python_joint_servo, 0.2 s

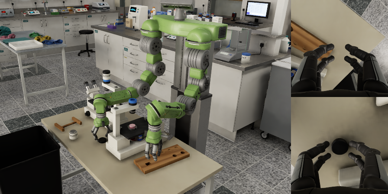R joints 0 -17 53 57 142 114 -23, 465 -198 31, 0 0 -100, -97 24 0, 50, tips 19 -33 147, 18 33 146, -18 33 146, -18 -33 146. L joints 15 -20 67 66 121 146 -44, 453 297 162, 0 0 -100, 87 50 0, 27, tips 18 21 146, 18 -22 146, -18 -22 146, -18 22 147. Torso joints 714. Base. Camera 1222 1183 976, -58 -72 -39, -78 62 2
right.servo_j([0.000, -0.296, 0.920, 0.995, 2.486, 1.982, -0.409])
right.gripper.move(0.050)
right.move_thumb(0.019, -0.033, 0.147)
right.move_index(0.018, 0.033, 0.146)
right.move_middle(-0.018, 0.033, 0.146)
right.move_ring(-0.018, -0.033, 0.146)
left.servo_j([0.260, -0.356, 1.164, 1.148, 2.114, 2.553, -0.765])
left.gripper.move(0.027)
left.move_thumb(0.018, 0.021, 0.146)
left.move_index(0.018, -0.022, 0.146)
left.move_middle(-0.018, -0.022, 0.146)
left.move_ring(-0.018, 0.022, 0.147)
torso.move(0.714)
base.move(0.000, 0.000, 0.000)

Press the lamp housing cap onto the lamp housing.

right.servo_j([0.001, -0.278, 0.875, 0.985, 2.516, 1.924, -0.380])
